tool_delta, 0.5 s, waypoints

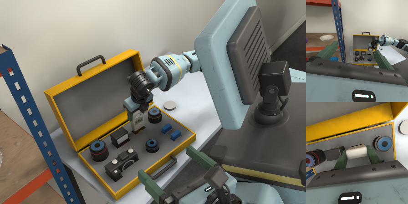R -140 831 908, -22 94 25, 76 0 65, 55. L -9 472 365, -60 9 80, 80 17 58, 110. Base. Camera 961, -6 65 76, 100 8 0

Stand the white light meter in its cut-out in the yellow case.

R498500505500500500490 L500500500 B500500500
